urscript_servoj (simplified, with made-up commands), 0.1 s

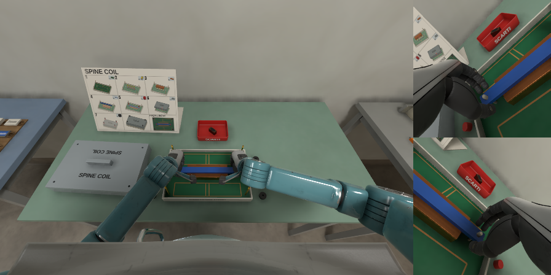R joints 34 34 -76 108 3 -75 77, 395 -114 59, 0 0 -100, 100 0 0, 32, tips 14 24 124, 24 71 125, 7 71 125. L joints 4 11 -34 107 -11 -72 37, 398 109 59, 0 0 -100, -100 0 0, 34, tips 15 -22 125, 24 -71 125, 7 -71 125. Torso joints 459. Base. Head 0 53. Camera 101 0 668, 60 0 -80, 0 -100 0
right: servoj([0.6016, 0.5852, -1.3202, 1.8912, 0.0597, -1.3012, 1.3491])
right: rq_move(169)
right: set_thumb([0.014, 0.024, 0.124])
right: set_index([0.024, 0.071, 0.125])
right: set_middle([0.007, 0.071, 0.125])
left: servoj([0.0683, 0.1979, -0.5895, 1.8745, -0.1972, -1.2645, 0.6529])
left: rq_move(165)
left: set_thumb([0.015, -0.022, 0.125])
left: set_index([0.024, -0.071, 0.125])
left: set_middle([0.007, -0.071, 0.125])
set_torso([0.459])
set_base([0.000, 0.000, 0.0000])
set_head([0.0008, 0.9315])

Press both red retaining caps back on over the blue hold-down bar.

right: servoj([0.6179, 0.6077, -1.2993, 1.9564, 0.0920, -1.3498, 1.3308])
right: rq_move(167)
right: set_thumb([0.015, 0.023, 0.124])
left: servoj([0.0763, 0.2035, -0.5787, 1.9367, -0.1790, -1.3273, 0.6314])
left: rq_move(164)
left: set_middle([0.007, -0.072, 0.125])
